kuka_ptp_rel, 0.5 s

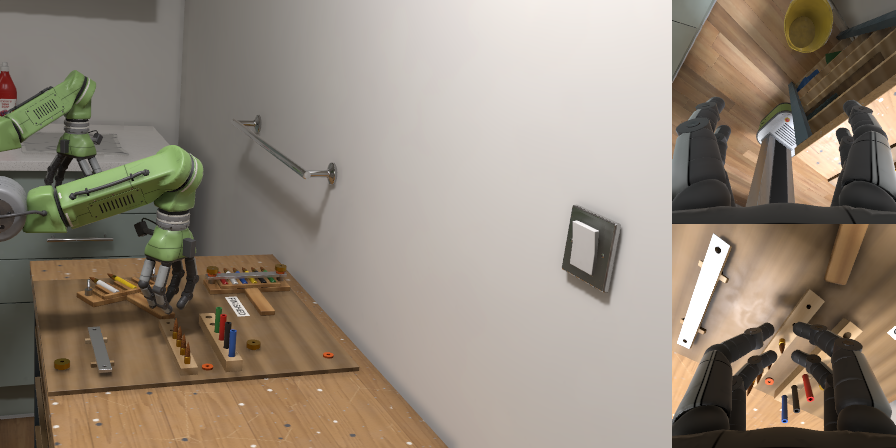R joints 4 -5 69 46 124 145 82, 529 -223 87, -2 3 -100, 81 59 0, 20, tips 18 -18 147, 18 18 147, -18 16 146, -18 -17 147. L joints 35 -16 86 44 118 150 -144, 422 440 125, 0 0 -100, 68 -73 0, 126, tips 18 74 147, 18 -74 147, -18 -74 147, -18 74 147. Torso joints 718. Base. Camera 225 -1740 701, 37 89 -27, 93 -36 9

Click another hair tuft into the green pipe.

R: PTP_REL {A1 0.43, A2 0.25, A3 -1.23, A4 1.59, A5 -0.46, A6 -0.55, A7 4.33}
R: GRIP(20.3)
L: PTP_REL {A1 0.01, A2 -0.05, A3 0.05, A4 0.02, A5 -0.01, A6 0.02, A7 -0.02}
